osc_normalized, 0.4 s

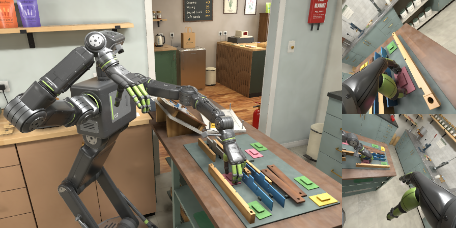R 360 -300 396, 0 1 -100, 100 0 0, 96, tips 15 -12 123, 21 106 124, 4 106 125, -13 107 122, -28 104 102. L 648 -31 28, 0 0 -100, -67 74 0, 52, tips 15 -13 124, 23 -80 125, 6 -80 125, -10 -40 66, -22 -39 59. Base. Camera 824 -1006 687, -39 85 -36, 91 41 -3

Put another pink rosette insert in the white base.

[0.000, 0.000, 0.000, 0.000, 0.000, 0.000, -1.00, 0.000, 0.000, 0.000, 0.000, 0.000, 0.000, 0.000, 0.000, 0.000, 0.000, 0.000, 0.000, 0.000, 0.000, 0.000, 0.000, 0.000, 0.000, 0.000, 0.000, 0.000, 0.23, 0.000, -0.034, 0.000, 0.000, 0.040, 0.000, 0.000, 0.045, 0.000, 0.000, 0.000, 0.000, 0.000, 0.000, 0.000, 0.000, 0.000, 0.000]
